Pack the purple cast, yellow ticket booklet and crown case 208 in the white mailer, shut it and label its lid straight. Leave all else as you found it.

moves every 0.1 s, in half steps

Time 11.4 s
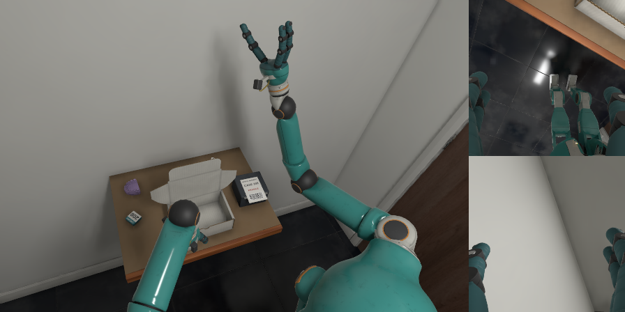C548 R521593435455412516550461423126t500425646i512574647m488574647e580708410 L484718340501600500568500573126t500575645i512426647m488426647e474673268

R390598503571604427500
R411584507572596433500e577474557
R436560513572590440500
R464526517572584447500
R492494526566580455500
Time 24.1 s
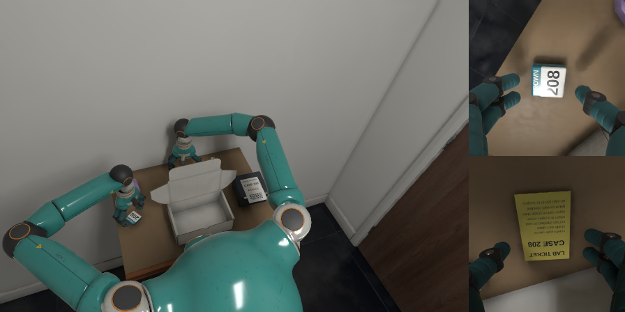C548 R470758453500600500400500493084t500449646i512550647m488550647e537673433 L427759396500600500555500583061t500540646i512462647m488462647e385692335

R500518500 Lt500498500i500501500m500501500
R500506500 Lt500492498i500506499m500506499
Lt500499500i500498500m500498500
Li500498500m500498500
hold
R500502500 Lt500502500
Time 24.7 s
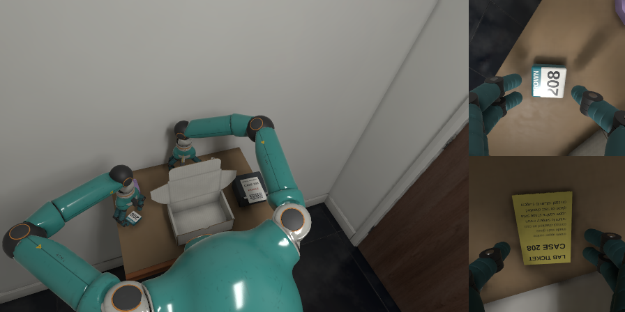C548 R470760453500600500400500493084t500449646i512550647m488550647e537673433 L427759396500600500555500583056t500537645i512464646m488464646e385692335

R501504498
R503508495500498500500
R503510495
R503510495
R503508495
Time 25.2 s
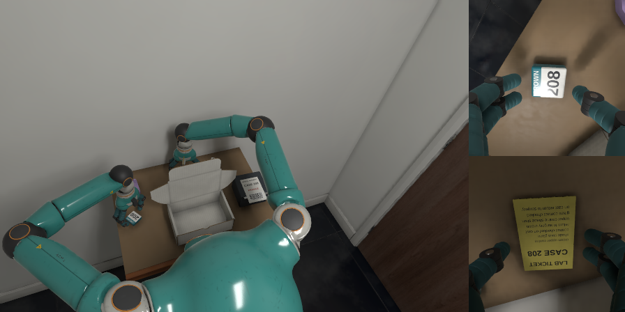C548 R470762452500600500400500492084t500449646i512550647m488550647e537674433 L427759396500600500555500583057t500538645i512463646m488463646e385692335

R502510497
R501512498
R500512500
R500510500
R500512500
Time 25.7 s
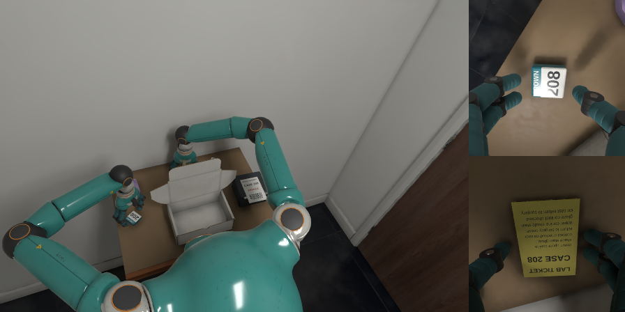C548 R471765452500600500400500492084t500449646i512550647m488550647e537675434 L427759396500600500555500583057t500538645i512463646m488463646e385692335

R500512500
R500500500
Ri500501500
hold
hold
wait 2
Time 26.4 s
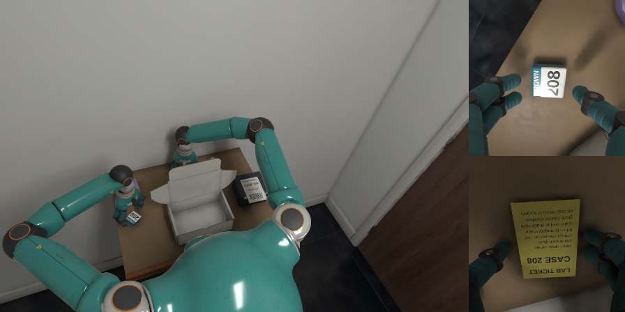C548 R471765452500600500400500492084t500449646i512550647m488550647e537675434 L427759396500600500555500583057t500538645i512463646m488463646e385692335

R500498500
R500496500t500504500i500496500m500497500
Rt500505500i500495500m500496500
R500498500
Ri500495500m500496500
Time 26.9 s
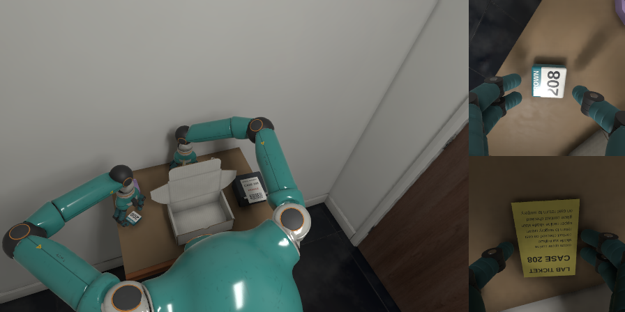C548 R471765452500600500400500492076t500453646i512546647m488546647e537675434 L427759396500600500555500583057t500538645i512463646m488463646e385692335

Ri500495500m500495500
Rt500501500i500495500
Rt500502500i500495500m500495500
Rt500503500i500495500m500495500
Rt500504500i500495500m500495500
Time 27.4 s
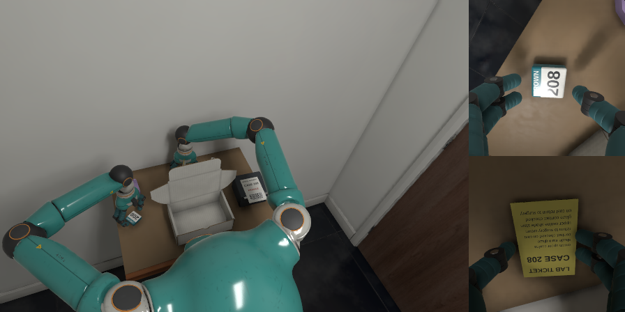C548 R471764452500600500400500492067t500456646i512539647m488540647e537675434 L427759396500600500555500583057t500538645i512463646m488463646e385692335

Rt500504500i500495500m500495500
Rt500505500i500495500m500495500
Rt500505500i500495500m500495500
Rt500500499i500495500m500495500
Rt500499500i500495500m500495500
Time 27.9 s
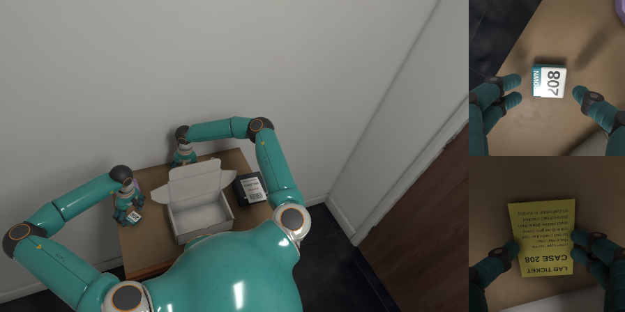C548 R471764452500600500400500492057t500460645i512534647m488534647e537675434 L427759396500600500555500583057t500538645i512463646m488463646e385692335

Ri500495500m500495500
Ri500495500m500494500
Ri500495500m500494500
Ri500495500m500494500
Ri500495500m500499500
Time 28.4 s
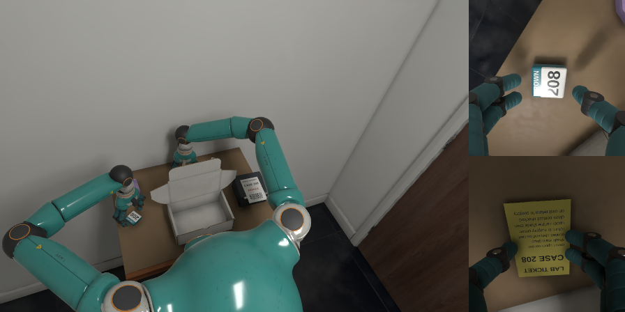C548 R471764452500600500400500492053t500458646i512528647m488528647e537675434 L427759396500600500555500583057t500538645i512463646m488463646e385692335

Ri500494500
Ri500499500m500498500
Rt500507499i500494498m500494498
Rt500514498i500490497m500489497
Rt500518497i500487496m500486496
hold
R502500501
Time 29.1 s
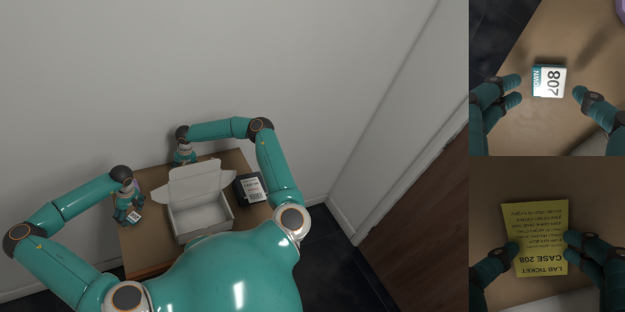C548 R471764452500600500400500492049t500460645i512526646m488526646e537675434 L427759396500600500555500583057t500538645i512463646m488463646e385692335

R502498501
R500488500
R501474498
R513452499500496500500
R530436498500494500500
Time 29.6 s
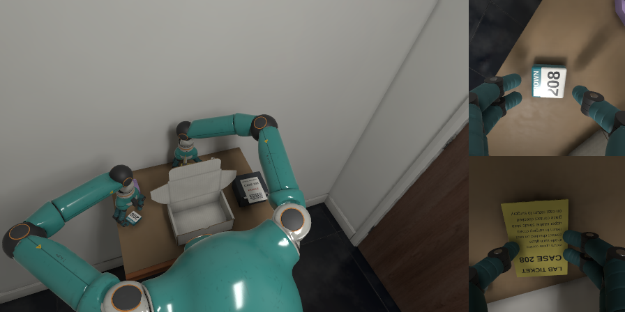C548 R473757452500600500400500490049t500460645i512526646m488526646e539672434 L427759396500600500555500583057t500538645i512463646m488463646e385692335

R549426499500492500500e558450496
R563422496500490500500e570446492
R568418495498488499500
R571418495498488499500
R572420493498490499500
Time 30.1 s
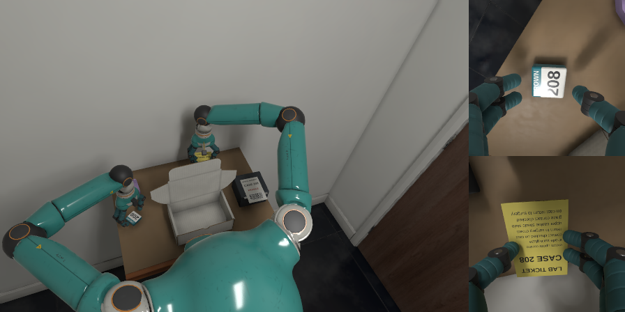C548 R490735451500600500402500481049t500460645i512526646m488526646e558660431 L427759396500600500555500583057t500538645i512463646m488463646e385692335

R572420490498490499500
R572420486498490499500e576468474
R573422481500490500500
R573428470500490500500
R572436457498490499500
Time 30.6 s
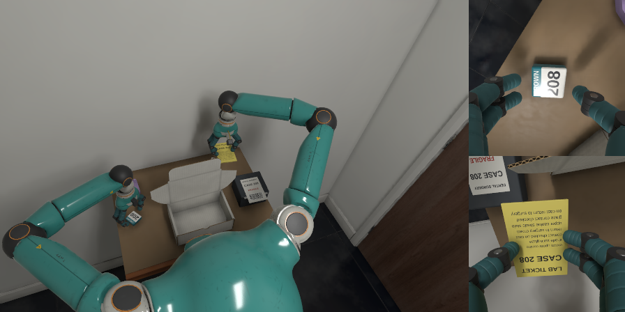C548 R510715445499600500404499471049t500460645i512526646m488526646e580653424 L427759396500600500555500583057t500538645i512463646m488463646e385692335

R568448442499488497500
R562462426499488497500
R550478411498488499500e561500466
R541494403498490499500
R525512401
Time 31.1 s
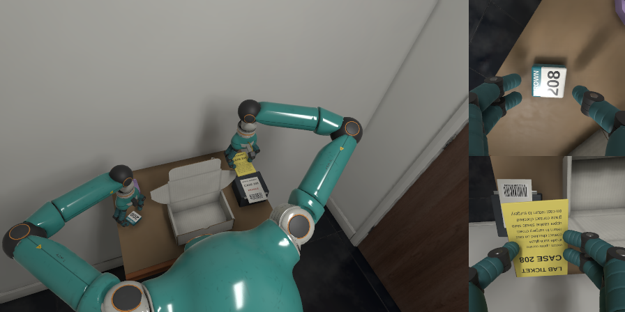C548 R524708423500600501408500462049t500460645i512526646m488526646e598653416 L427759396500600500555500583057t500538645i512463646m488463646e385692335

R508526406498498499500
R479540421
R454552435e448478520
R437562450e421472529
R425566461e403474533
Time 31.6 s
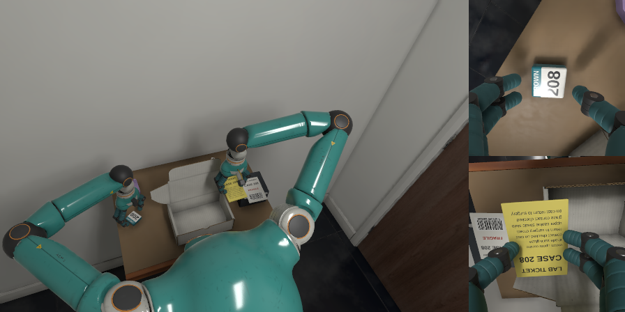C548 R515721405501600501408501461049t500460645i512526646m488526646e590649418 L427759396500600500555500583057t500538645i512463646m488463646e385692335

R420566468
R419566470
R422562472
R427554475
R446540483
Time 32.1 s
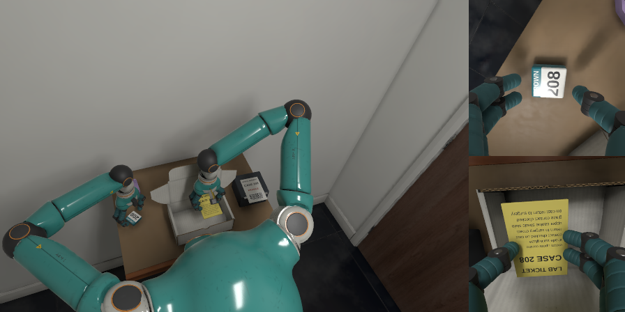C548 R495737397501600500408501461049t500460645i512526646m488526646e560649426 L427759396500600500555500583057t500538645i512463646m488463646e385692335

R468524490e456504501
R486510496
hold
R500500500
hold
R500502500
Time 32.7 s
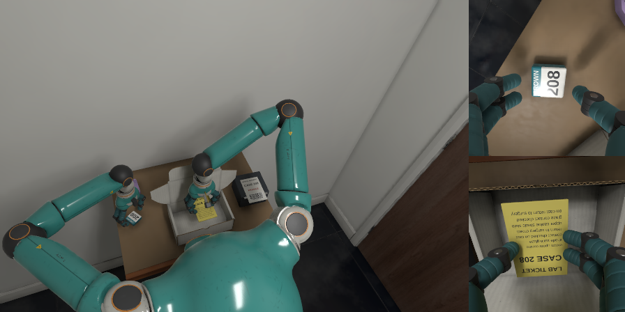C548 R492739397500600500408500461049t500460645i512526646m488526646e554649426 L427759396500600500555500583057t500538645i512463646m488463646e385692335

R500512500
R500526500
R500548500
R500568500
R500576500e467532514
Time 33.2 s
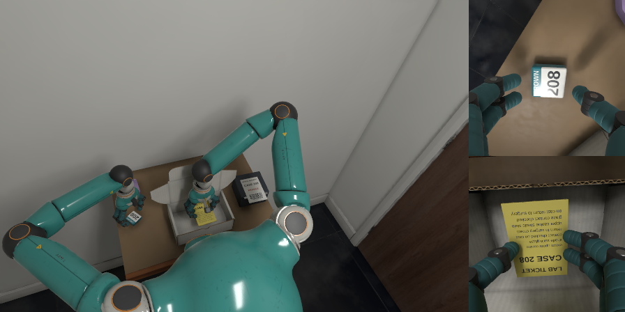C548 R492749396500600500408500461049t500460645i512526646m488526646e549654429 L427759396500600500555500583057t500538645i512463646m488463646e385693335

R500570500
R500554500
R500536500
R499522502
R502512501i500488497m500488497
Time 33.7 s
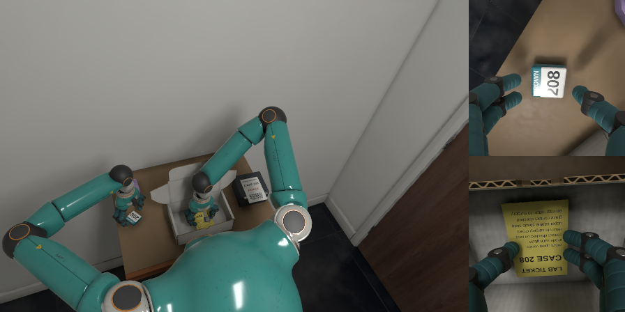C548 R492762396500600500408500461049t500460645i512526646m488526646e544661431 L427758396500600500555500583057t500538645i512463646m488463646e385693335

R500506500t500513498i500494498m500494498
Rt500506500i500505500m500504500
R500500500t500501500i500512500m500512500
Rt500499500i500513500m500513500
hold
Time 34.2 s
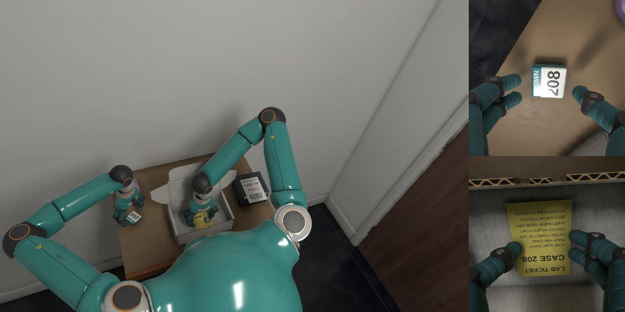C548 R492763397500600500408500461056t500462645i512535647m488535647e544662431 L427759396500600500555500583057t500538645i512463646m488463646e385693335

Ri500505500m500505500
Ri500501500m500501500
hold
hold
R500488500 L499506502
R500474500 L501514503
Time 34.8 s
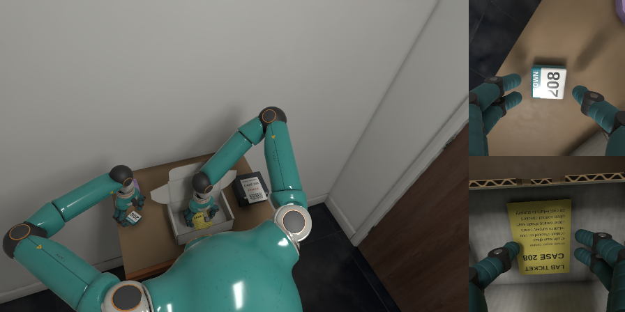C548 R492761396500600500408500461062t500460645i512539647m488539647e544661431 L427759396500600500555500583057t500538645i512463646m488463646e385693335

R500454500 L501522503
R500438500t500504500i500496500m500496500 L502526501t500496500i500504500m500504500
R503426499500496500500t500512500i500488500m500488500e531458482 L500522500t500495500i500505500m500505500
R506418502500492500500t500512500i500488500m500488500e539456481 L500516500
R513412506499482502500t500512500i500488500m500488500e556462482 Lt500495500i500505500m500505500
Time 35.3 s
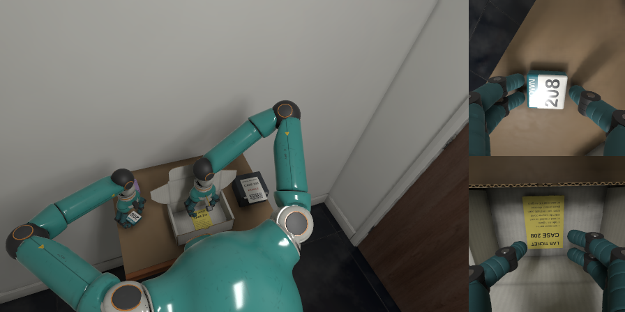C548 R493742397499600500410499457042t500470645i512529647m488530647e552651427 L427765396500600500555500583049t500534645i512468647m488468646e386695336

R522412510499474502500t500511500i500488500m500488500e569470484 Lt500495500i500505500m500505500
R534408521501466503500t500503499i500497499m500498499 Lt500495500i500505500m500505500
R545410533499460504500t500502500i500497500m500497500 Lt500495500i500505500m500505500
R556422545499456504500t500501500i500499500m500499500 Lt500501500i500500501m500505500
R564434555502452504500t500505499i500496499m500495499 Lt500498500i500502500m500502500
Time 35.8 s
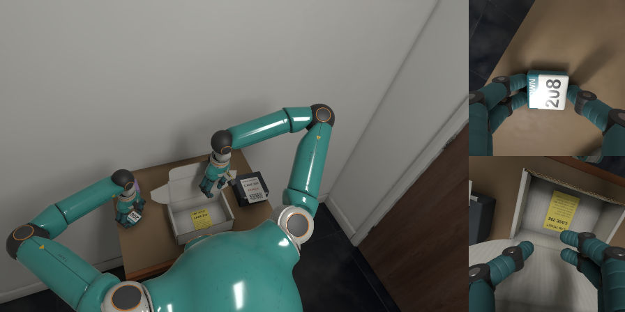C548 R504719405495600499430496429029t500477645i512522647m488523647e577648423 L427765396500600500555500583042t500531646i512471647m488472647e386696336

R567444565502448504500t500501500i500499500m500499500 Lt500494498i500504499m500504499
R565454572502446504500t500503499i500497499m500498499 Lt500489497i500507498m500505498
R556470586504442505500t500501501i500498501m500498501e568528478 Lm500505499
R542482596506440506500t500501500i500499500m500499500e546524485 Lt500491498i500507499m500506499
R520492603506444506500t500504499i500497499m500496499e514518500
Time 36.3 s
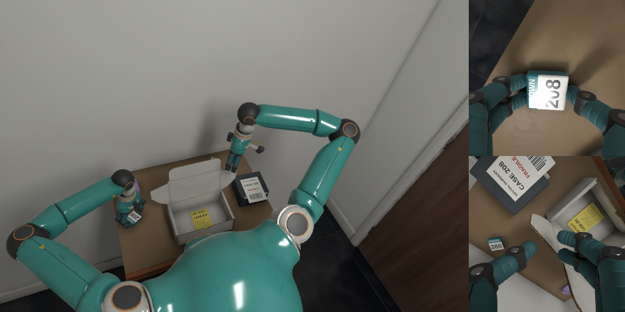C548 R518710427490599497475494403023t500480645i512519646m488520646e598656417 L427765396500600500555500583040t500529645i512472646m488472646e385696336

R498500607507450504500t500501500i500499500m500499500e488510514 Lm500507499
R483506607507454504500t500499501e467506524 L500490500
R475506606507458504500t500498501i500501501e458504527 L499480497500502500500
R472506599507464504500e451502527 L504468483500510500500
R472504588507470504500 L511460466500518500500
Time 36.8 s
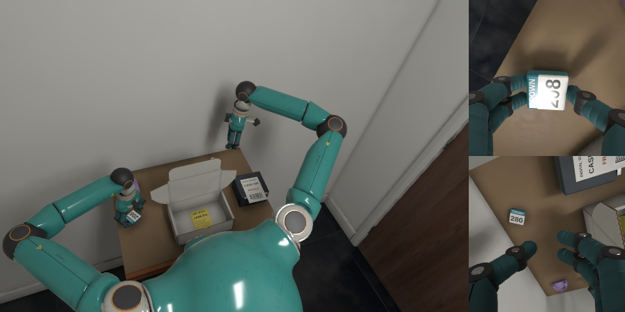C548 R513711455486599496513498401022t500480645i512519647m488519646e590658423 L428760394500600500559500580040t500529645i512472647m488472647e385693335

R479502563505478503500 L524460444500528500500
R487500537503486502500 L538460429500536500500
R493500517 L560458436500538500500
R497500505503498499500 L578450456498534499500
R500502500 L591450472497530501500
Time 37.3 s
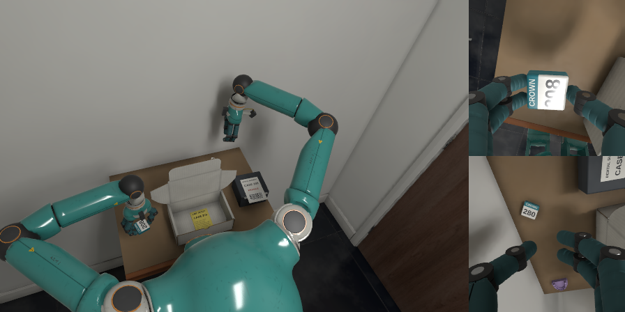C548 R511711462486599496522500402022t500480645i512519647m488519646e584659426 L443747379500600500581500558040t500529645i512472647m488472647e384687332

L598452484497528501500e540470566
L605458491498526499500
L607468499500526500500
L610482509500524500500
L611488522498522499500
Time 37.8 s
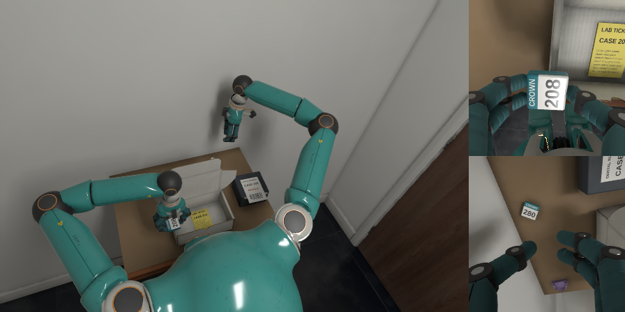C548 R511712462486599497522500402022t500480645i512519647m488519646e584659426 L471739379499600500593501537040t500529645i512472647m488472647e399682353

L607496534498522499500
L602502542500522500500
L595504549501520498500
L583504549501518498500
L558502539501512498500
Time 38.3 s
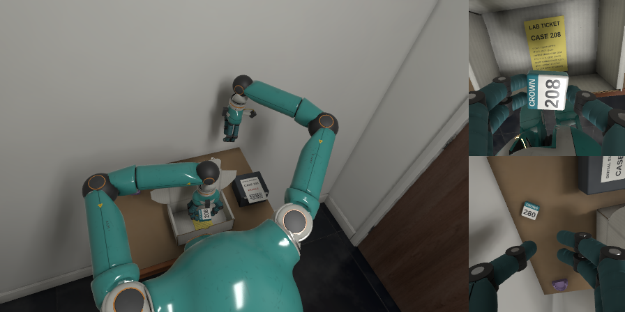C548 R511712462486599497522500402022t500480645i512519647m488519646e584659426 L496739391499600499598501520040t500529645i512472647m488472647e424682370

L535502526501508498500
L515500513
hold
hold
hold
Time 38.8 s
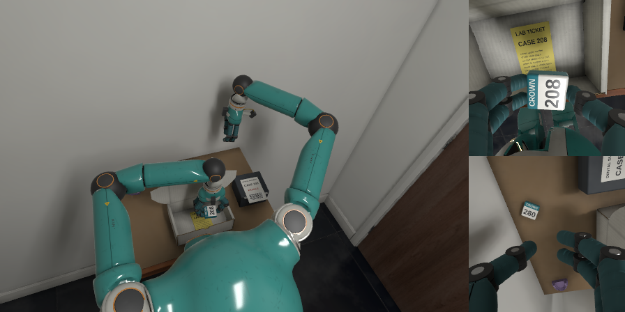C548 R511712462486599497522500402022t500480645i512519647m488519646e584659426 L500739393500600500598500518040t500529645i512472647m488472647e429682372

L500512500
L500528500
L500550500
L500568500
L500574500
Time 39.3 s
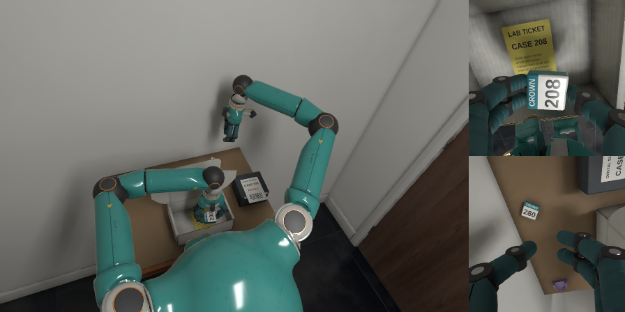C548 R511712462486599497522500402022t500480645i512519647m488519646e584659426 L500751393500600499598500518040t500529645i512472647m488472647e428688372

L500568500
L500554500e502522501
L498538499
L500522500
L500512500t500494499i500506499m500505499
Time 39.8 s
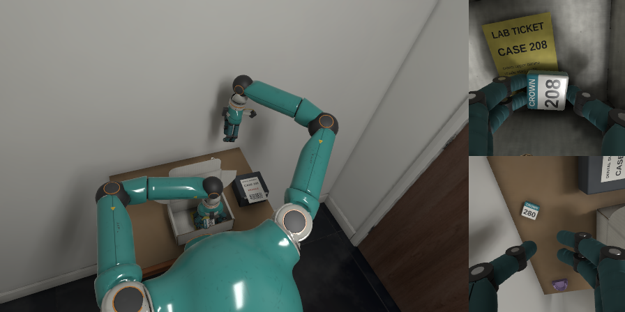C548 R511712462486599497522500402022t500480645i512519647m488519646e584659426 L499762393500600500598500518040t500529645i512472647m488472647e429694372

Lt500498500i500502500m500502500
Lt500501500i500499500m500499500
Lt500502500i500497500m500498500
Lt500503500i500496500m500496500
Lt500504500i500495500m500495500
Li500495500m500495500
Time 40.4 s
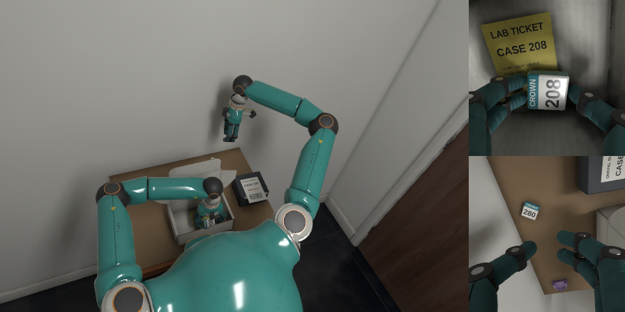C548 R511712462486599497522500402022t500480645i512519647m488519646e584659426 L499763393500600500598500518047t500533645i512469647m488469646e429695372

Li500495500m500495500
Li500496500m500496500
hold
Li500497500m500497500
hold
Li500498501
Li500499501m500499501
Li500500501m500500501
L500500500m500502500
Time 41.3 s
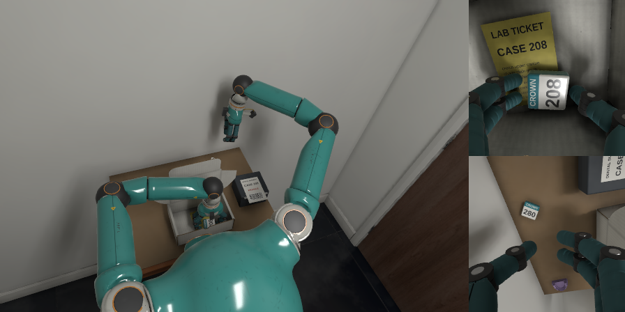C548 R511712462486599497522500402022t500480645i512519647m488519646e584659426 L499762393500600500598500518053t500535645i512465647m488464647e429695372

L500490500
L500476500m500503500
L500454500i500501500m500501500
L499436497t500505500i500497499m500496500
L491428489t500510500i500492499m500490500
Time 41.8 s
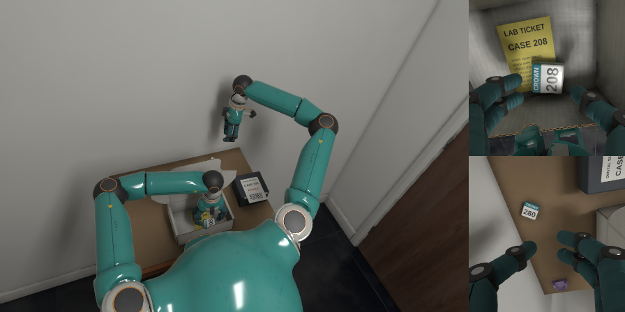C548 R511712462486599497522500402022t500480645i512519647m488519646e584659426 L499751393500600500598500518055t500536645i512464647m488464647e428689372

L479430481500498500500t500510500
L459446468500496500500
L436464455499494502500i500497500
L417478451500494500500
L404486457500494500500
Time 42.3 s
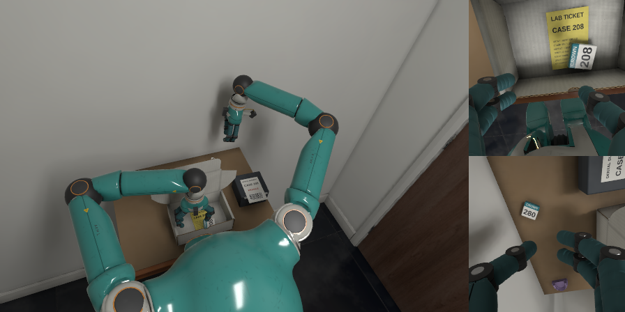C548 R511712462486599497522500402022t500480645i512519647m488519646e584659426 L483740383500600501598499522071t500545645i512457646m488456647e414682365

L397492467497494501500
L393496476497492501500
L392500485
L391502494499494502500
L390504506499494502500
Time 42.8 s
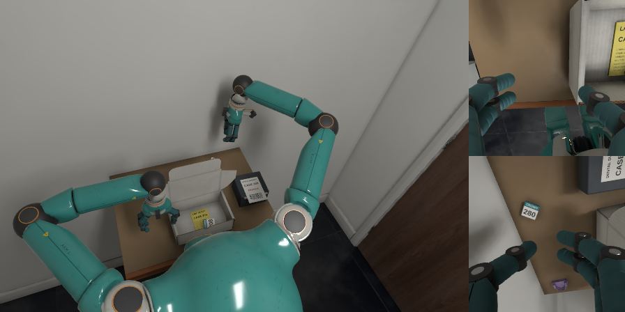C548 R511712462486599497522500402022t500480645i512519647m488519646e584659426 L454740378500600500596500528071t500545645i512456646m488456647e391683344

L392506514500494500500
L394508525500494500500e464502435
L399510536500492500500e476500450
L408512554499492502500e490504479
L422512570501492503500
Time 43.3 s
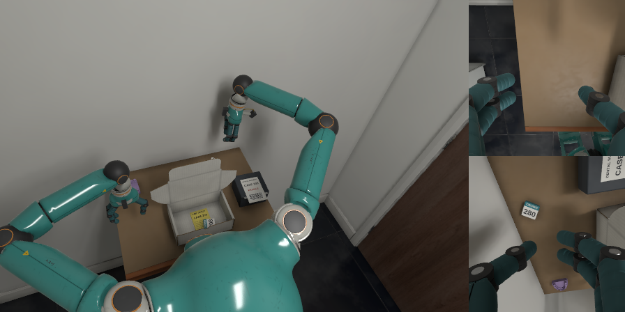C548 R511711462486599497522500402022t500480645i512519647m488519646e584659426 L427742388500600499594500534071t500545645i512456646m488456647e383684329

L443512589502492501500
L461512601502492501500
L476512607502492501500
L485510608502494501500
L490510604502494501500
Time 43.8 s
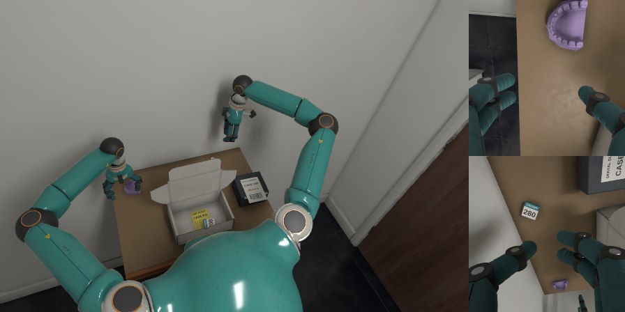C548 R511712462486599497522500402022t500480645i512519647m488519646e584659426 L418745415501600499592500540071t500545645i512456646m488456647e391688343

L493510596502492501500
L497516580502492501500
L499524562
L502534537502498501500
L502540516
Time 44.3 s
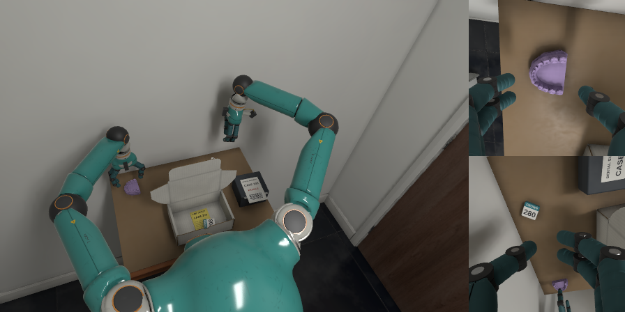C548 R511712462486599497522500402022t500480645i512519647m488519646e584659426 L417752431501600499589500545071t500545645i512456646m488456647e404692358

L499532504
L502520501
L502510501
hold
hold
hold
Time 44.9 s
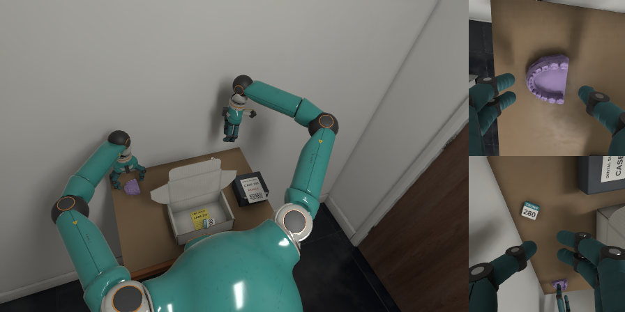C548 R511712462486599497522500402022t500480645i512519647m488519646e584659426 L417756431500600500590500545071t500545645i512456646m488456647e404694358

L499506497
L501514496
L501524496
L501528498
L500530500
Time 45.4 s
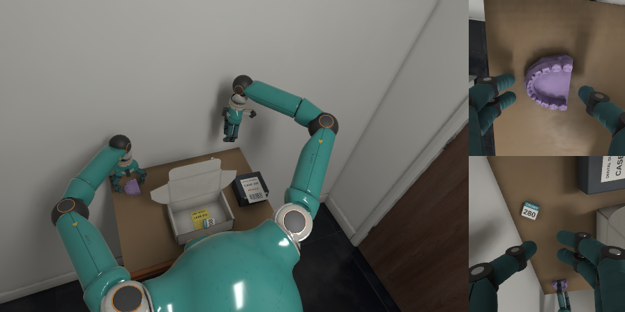C548 R511712462486599497522500402022t500480645i512519647m488519646e584659426 L417761430500600500590500545071t500545645i512456646m488456647e404697358

L500530500
L500524500
L500514500t500496500i500504500m500504500
L500506500t500495500i500505500m500505500
Lt500495500i500505500
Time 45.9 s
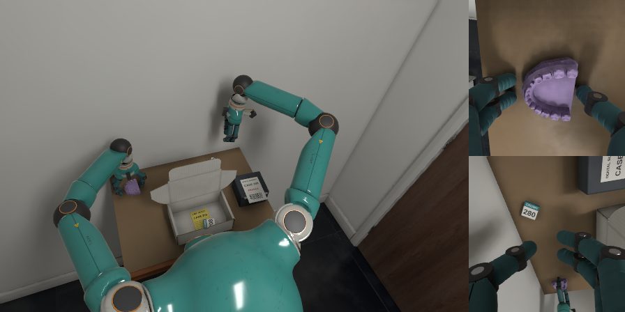C548 R511712462486599497522500402022t500480645i512519647m488519646e584659426 L417765430500600500589500545067t500542645i512459646m488457646e404699358

Lt500495500i500505500m500505500
Lt500495500i500505500m500505500
Lt500495500i500505500m500505500
Lt500495500i500505500m500505500
Lt500495500i500505500m500505500
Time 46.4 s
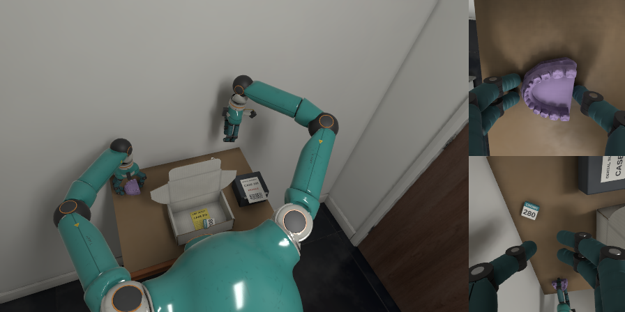C548 R511712462486599497522500402022t500480645i512519647m488519646e584659426 L417765430500600500589500545058t500537646i512463646m488461646e404699358

Lt500495500i500505500m500505500
Lt500495500i500505500m500505500
Lt500500499i500501500m500505500
Li500499500m500505500
Lm500505500
Li500499500
Lt500500501
hold
Lm500505501
Lt500498500i500501500m500501500
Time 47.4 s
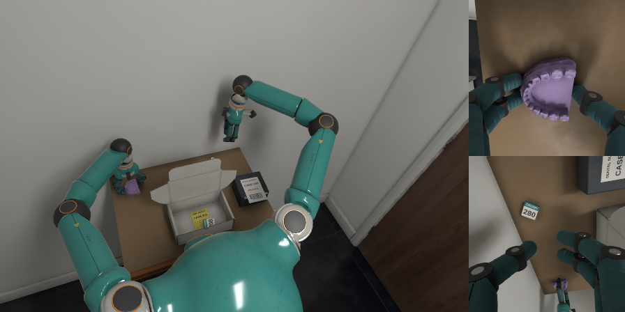C548 R511712462486599497522500402022t500480645i512519647m488519646e584659426 L417765430500600500589500545054t500536646i512465646m488467647e404699358

Lt500494499i500504500m500504500
Lt500490498i500507499m500506499
L502504501t500490498i500508499m500508499
L503494499t500490498i500508499m500510499
L502482497500504500500
L504464486500518500500i500508499
L507454471500536500500
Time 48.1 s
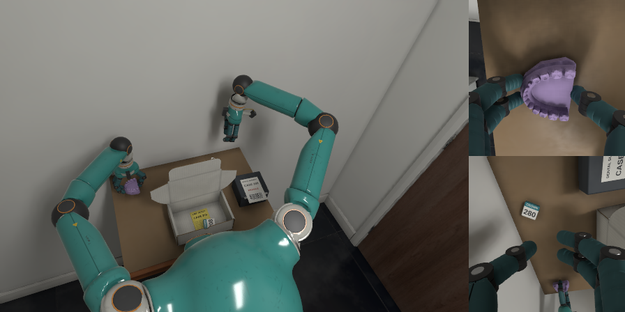C548 R511712462486599497522500402022t500480645i512519647m488519646e584659426 L418761429500600500592500540050t500534645i512467646m488468647e403697357

L514458451500552500500
L518464437500562500500
L521464425498568499500
L524460417498570499500
L530458412498570499500
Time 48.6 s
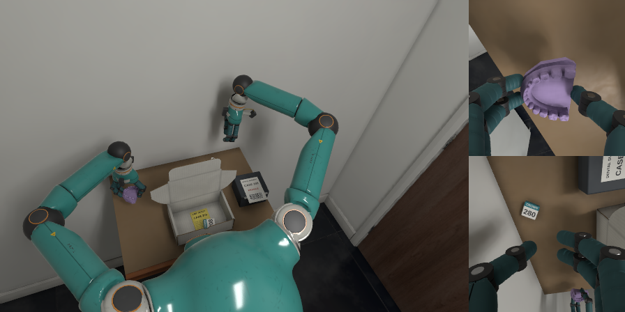C548 R511712462486599496522500402022t500480645i512519647m488519646e584659426 L423750412500600501599500484050t500534645i512467646m488468647e391691345

L535458408498570499500
L540460409497570501500e472472455
L545464412497570501500e480472462
L550472418498570499500
L554476428498570499500
